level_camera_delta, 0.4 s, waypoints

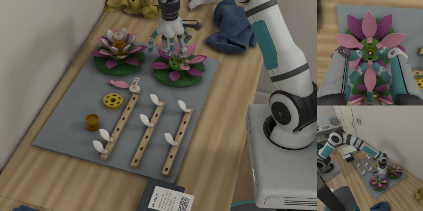R 83 1147 1431, 10 99 -2, -93 9 -36, 73, tips 0 -36 146, 35 -12 147, 9 10 146, -49 68 147, -13 -5 147. Base. Camera 1246, 2 71 71, 100 -3 0

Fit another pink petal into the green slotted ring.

R500513500500500500498i500500500m497498499r500500499l503502498 B500500500
